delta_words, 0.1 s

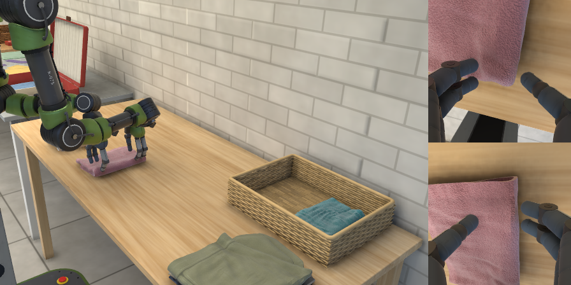R -303 724 1526, -12 98 14, 65 19 -74, 48, tips 0 -33 146, 12 32 147, -12 32 147. L -421 724 1420, -12 98 15, 65 19 -73, 48, tips 0 33 145, 12 -32 147, -12 -32 147. Base. Camera 777, 1 41 91, 100 -2 0

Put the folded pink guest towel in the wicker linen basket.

R down 5 open 1t500500500i500500500m500500500 L down 5 open 1t500500500i500500500m500500500 B500500500
